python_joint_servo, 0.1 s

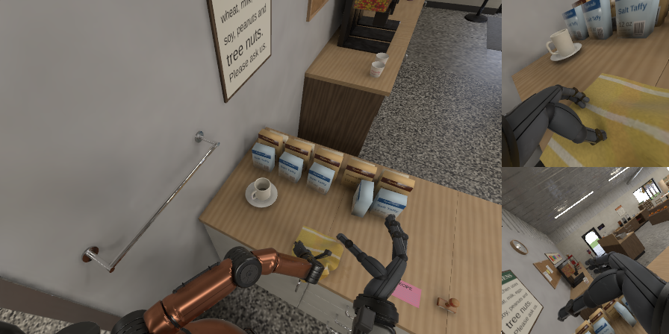R joints -10 -27 -5 125 -29 -11 94, 417 -208 700, 69 72 5, 71 -69 10, 81, tips 13 -10 103, 18 89 104, 3 90 105, -11 90 102. L joints -20 96 16 55 83 -63 -15, 595 -100 16, 40 -22 -89, -38 -92 6, 54, tips 13 -5 105, 20 -74 105, 6 -70 104, -8 -34 56. Torso joints 276. Camera 153 -142 1147, 52 35 -78, 49 -87 -6
right.servo_j([-0.170, -0.479, -0.084, 2.179, -0.504, -0.196, 1.636])
right.gripper.move(0.081)
right.move_thumb(0.013, -0.010, 0.103)
right.move_index(0.018, 0.089, 0.104)
right.move_middle(0.003, 0.090, 0.105)
right.move_ring(-0.011, 0.090, 0.102)
left.servo_j([-0.353, 1.671, 0.276, 0.956, 1.449, -1.096, -0.264])
left.gripper.move(0.054)
left.move_thumb(0.013, -0.005, 0.105)
left.move_index(0.020, -0.074, 0.105)
left.move_middle(0.006, -0.070, 0.104)
left.move_ring(-0.008, -0.034, 0.056)
torso.move(0.276)

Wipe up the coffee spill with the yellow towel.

right.servo_j([-0.169, -0.475, -0.083, 2.177, -0.503, -0.196, 1.636])
left.servo_j([-0.331, 1.663, 0.263, 0.972, 1.446, -1.093, -0.268])
left.gripper.move(0.057)
left.move_thumb(0.012, -0.004, 0.105)
left.move_middle(0.005, -0.076, 0.106)
left.move_ring(-0.008, -0.034, 0.055)
